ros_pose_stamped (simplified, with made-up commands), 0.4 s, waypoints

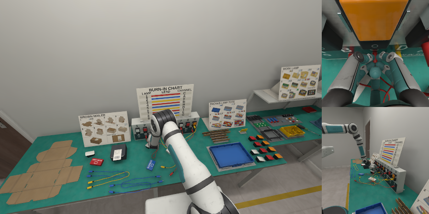R 713 137 63, 74 -3 -68, -57 -56 -59, 15, tips 0 -16 147, 16 -5 147, 4 8 143, 12 -17 93, -10 -1 143. Base. Camera 24 175 1010, 76 -12 -64, -16 -99 0
pose: {position: {x: 0.7132, y: 0.1372, z: 0.0626}, orientation: {x: -0.807, y: 0.433, z: -0.363, w: 0.173}}
gripper: {position: 0.0147}
thumb: {thumb_x: 0.0000, thumb_y: -0.0160, thumb_z: 0.1465}
index: {index_x: 0.0157, index_y: -0.0053, index_z: 0.1469}
middle: {middle_x: 0.0040, middle_y: 0.0084, middle_z: 0.1427}
ring: {ring_x: 0.0122, ring_y: -0.0169, ring_z: 0.0931}
little: {little_x: -0.0103, little_y: -0.0009, little_z: 0.1430}
base: {forward: 0.0000, left: 0.0000, turn_left: 0.000}

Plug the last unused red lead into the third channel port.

pose: {position: {x: 0.7119, y: 0.1368, z: 0.0611}, orientation: {x: -0.803, y: 0.433, z: -0.369, w: 0.177}}
gripper: {position: 0.0127}
thumb: {thumb_x: 0.0000, thumb_y: -0.0165, thumb_z: 0.1465}
index: {index_x: 0.0163, index_y: -0.0049, index_z: 0.1468}
middle: {middle_x: -0.0033, middle_y: -0.0048, middle_z: 0.1328}
ring: {ring_x: 0.0127, ring_y: -0.0174, ring_z: 0.0934}
little: {little_x: 0.0033, little_y: 0.0001, little_z: 0.1351}
base: {forward: 0.0001, left: 0.0000, turn_left: 0.000}
